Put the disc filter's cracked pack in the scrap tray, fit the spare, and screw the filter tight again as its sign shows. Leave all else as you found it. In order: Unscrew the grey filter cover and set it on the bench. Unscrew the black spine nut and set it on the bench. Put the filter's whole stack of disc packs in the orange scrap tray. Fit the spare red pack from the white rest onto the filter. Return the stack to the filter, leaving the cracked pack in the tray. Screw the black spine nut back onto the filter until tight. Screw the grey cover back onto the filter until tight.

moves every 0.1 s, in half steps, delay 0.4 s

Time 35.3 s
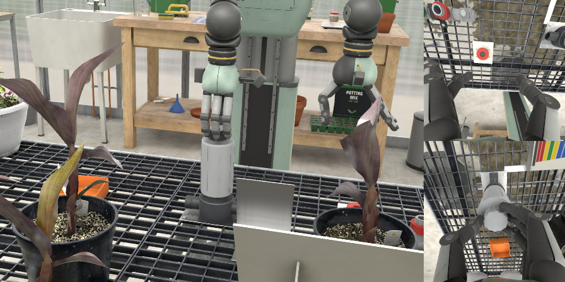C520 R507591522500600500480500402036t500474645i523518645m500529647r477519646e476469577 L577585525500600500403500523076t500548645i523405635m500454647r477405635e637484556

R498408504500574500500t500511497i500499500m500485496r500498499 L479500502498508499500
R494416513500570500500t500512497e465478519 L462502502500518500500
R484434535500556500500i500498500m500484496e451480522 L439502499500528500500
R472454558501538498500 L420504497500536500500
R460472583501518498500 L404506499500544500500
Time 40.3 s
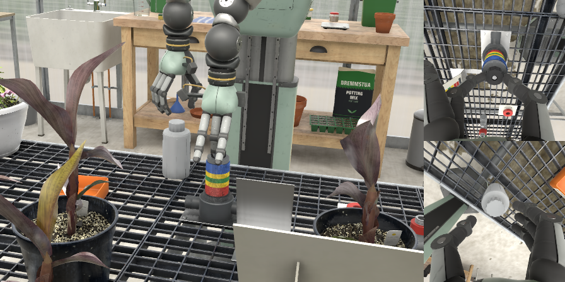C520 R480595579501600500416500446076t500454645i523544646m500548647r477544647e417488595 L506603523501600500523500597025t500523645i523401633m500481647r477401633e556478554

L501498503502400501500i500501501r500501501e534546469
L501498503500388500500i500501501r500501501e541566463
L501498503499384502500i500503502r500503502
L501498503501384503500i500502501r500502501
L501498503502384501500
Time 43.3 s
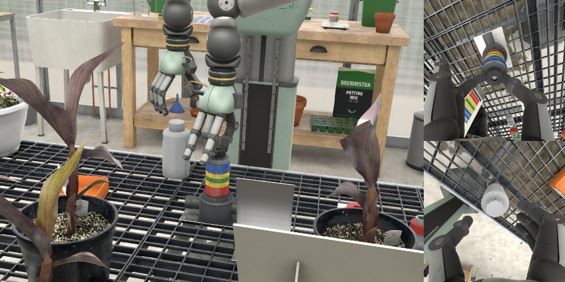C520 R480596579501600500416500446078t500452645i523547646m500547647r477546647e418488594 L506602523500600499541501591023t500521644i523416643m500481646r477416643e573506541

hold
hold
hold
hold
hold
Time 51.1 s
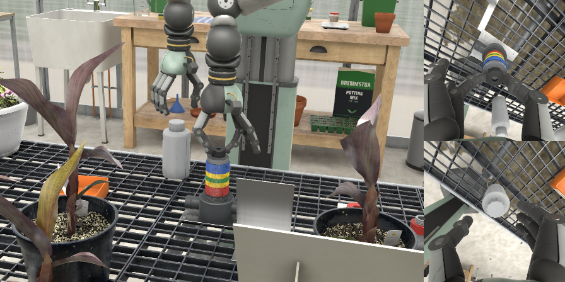C520 R481595579501600500416500446078t500452645i523547646m500547647r477546647e418488594 L506602523500600500412500453025t500523644i523420644m500480646r477422645e572501542

L502498501500382500500e498506499
L503500499500384500500e496508500
L503500499499380502500e497496501
L503498499499384502500e497500501
L504500500500382500500e497500501
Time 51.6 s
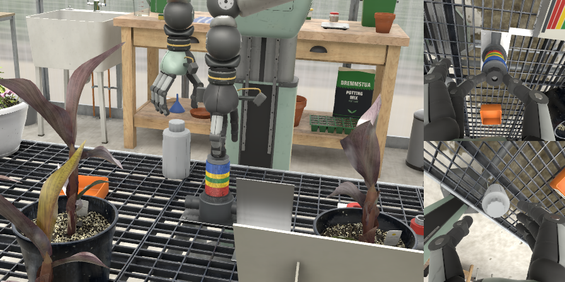C520 R480595579501600500416500446078t500452645i523547646m500547647r477546647e418488594 L506602523500600500501500400025t500523644i523421644m500480646r477422645e573504541

L504500500500380500500e497500501
L504498500500380500500e500502500
L504498500500380500500e498502499
L504500502500382500500e498504499
L504500502500380500500e497498501
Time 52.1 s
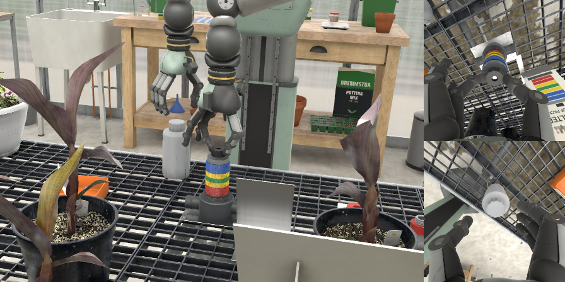C520 R480596579501600500416500446078t500452645i523547646m500547647r477546647e418488594 L506602523500600500594500466025t500523644i523421644m500480646r477422645e573504541

L505498502500382500500e497500501
L504498502500382500500e501508498
L504500502500386500500
L505500504500408500500e503518497
L505500504500436500500e503526497
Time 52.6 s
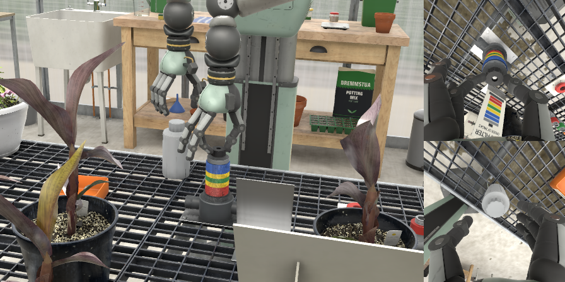C520 R480596579501600500416501446078t500452645i523547646m500547647r477546647e418488594 L506602523500600500579500561025t500523644i523421644m500480646r477422645e573504541

L501500503500452500500e503554499
L503500503500470500500e506560501
L503500503500488500500
hold
L503500503
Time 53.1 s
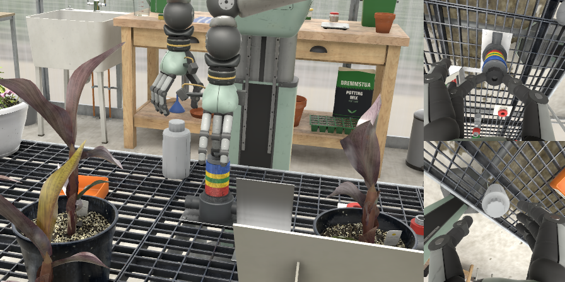C520 R480596579501600500416501446078t500452645i523547646m500547647r477546647e418488594 L506602523500600500507500600025t500523644i523421644m500480646r477422645e574512541

Lt500488496i500501501m500519493
Lt500494498m500509497
L503500503500502500500t500501500i500500499m500501500
Li500500499m500499500
L502500501500504500500t500501500e493492501
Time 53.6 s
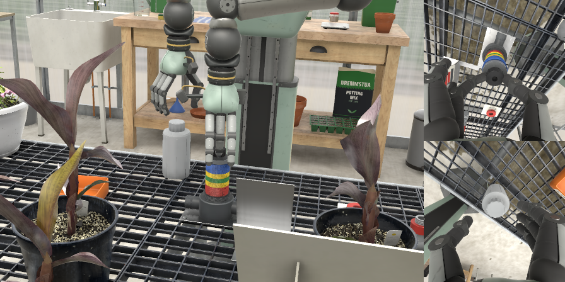C520 R480595579501600500416500446078t500452645i523547646m500547647r477546647e418488594 L506602523500600500497500600026t500523644i523421645m500480646r477422645e575516541

L502500501500512500500t500501500i500499500e495480502
L502498501499526502500t500502500m500499500
L504498502500552500500t500506500i500495498m500494500r500495498
L502498501500578500500t500507500i500488494m500493500r500485492
L501496503500598500500t500505500i500486492r500483491
L501496503500612500500t500502500i500487491m500498500r500485490e493472501
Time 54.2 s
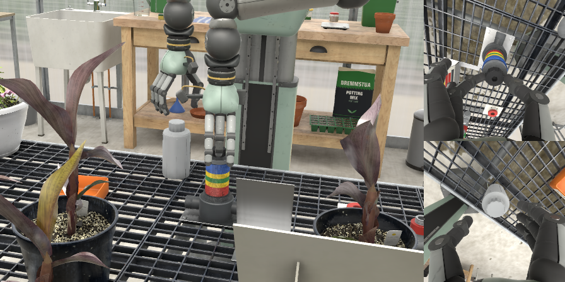C520 R480596579501600500416500446078t500452645i523547646m500547647r477546647e418488594 L506602523500600500504500600030t500525645i523421644m500478646r477422645e574513541

L501498503500618500500i500488492r500489492
L502498501500616500500r500492494
L502498501500618500500i500494495e489470504
L504498502500616500500r500498498
L504498502500620500500r500498498
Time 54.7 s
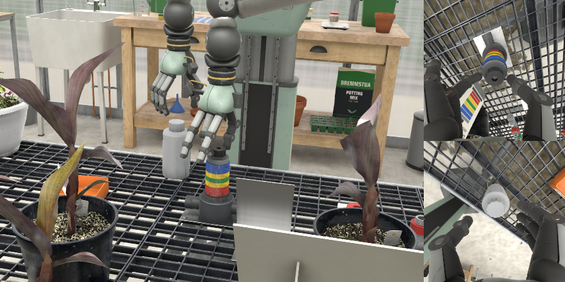C520 R480596579501600500416501446078t500452645i523547646m500547647r477546647e418488594 L506602523500600500577500564043t500531645i523406635m500471646r477404635e573507541

L502498501500620500500e485468509
L502498501500618500500r500497497
L501496503500616500500i500499500
L502498501500618500500
L502498501500616500500e478464514
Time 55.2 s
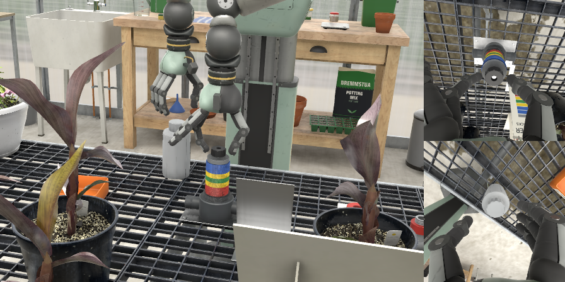C520 R480596579501600500416500446078t500452645i523547646m500547647r477546647e418488594 L506602523500600500591500459043t500531645i523398629m500471646r477400631e571498542

L502498501500616500500
L504496502498620499500
L503498503499618502500
L501498503500618500500
L502498501500616500500
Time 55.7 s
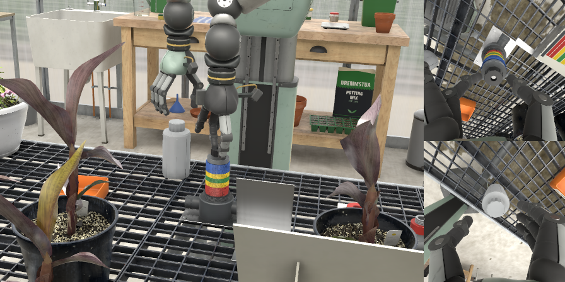C520 R480595579501600500416500446078t500452645i523547646m500547647r477546647e418488594 L506602523500600501493501400043t500531645i523397629m500471646r477400631e566489546

L502498501500614500500e488492508
L504498502500612500500e501504498
L504498502500614500500e502508496
L502498501500612500500e501504498
L502498501499612502500e498504499
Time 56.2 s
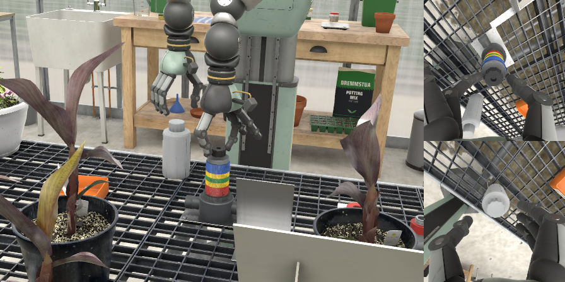C520 R480595579501600500416501446078t500452645i523547646m500547647r477546647e418488594 L506602523500600500408500460043t500531645i523397629m500471646r477400631e562483549

L501498503499612502500e498504499
L504498502498612499500e498504499
L504498502498614499500
L501500503500616500500
L501498503500612500500e480486515
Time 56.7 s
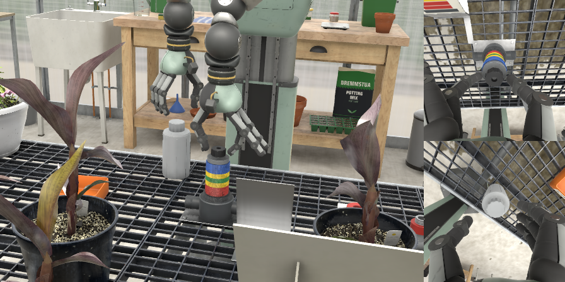C520 R480596579501600500416501446078t500452645i523547646m500547647r477546647e418488594 L506602523500600500420499560043t500531645i523397629m500471646r477400631e562483549

L503498503500598500500
L502498501500568500500
L502496501500536500500e481490513
hold
hold
